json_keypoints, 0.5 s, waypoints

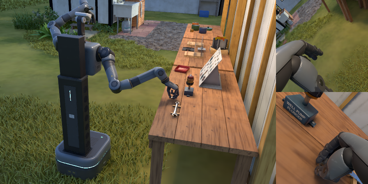R -1 -785 872, -1 -2 -100, 17 -98 1, 8, tips 17 34 123, 24 56 125, 6 61 124, -14 43 57. L 578 184 1253, 0 0 -100, -100 -1 0, 96, tips 17 13 122, 29 -106 123, 6 -107 125, -18 -107 121. Base. Camera -1840 -1071 1719, 87 27 -41, 31 -95 4
{"right": {"points": [-0.3, -782.6, 991.7, -3.7, -770.7, 871.5, 1.2, -798.4, 871.9], "thumb": [16.6, 33.7, 123.3], "index": [24.3, 55.7, 124.7], "middle": [5.6, 60.8, 124.2], "ring": [-13.6, 43.0, 56.5]}, "left": {"points": [578.1, 185.0, 1372.7, 519.8, 184.1, 1252.8, 635.8, 184.8, 1252.6], "thumb": [16.9, 12.7, 121.9], "index": [29.1, -106.0, 123.5], "middle": [5.6, -106.9, 124.6], "ring": [-18.0, -107.0, 121.0]}, "base": [0.0, 0.0, 0.000]}

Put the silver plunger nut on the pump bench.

{"right": {"points": [-0.1, -781.8, 986.3, -2.8, -774.0, 866.1, 0.7, -793.7, 866.4], "thumb": [16.9, 42.9, 120.5], "index": [24.3, 52.4, 123.4], "middle": [5.6, 54.2, 121.5], "ring": [-13.4, 42.2, 56.3]}, "left": {"points": [578.1, 184.9, 1372.7, 519.9, 184.1, 1252.8, 635.9, 184.8, 1252.6]}}
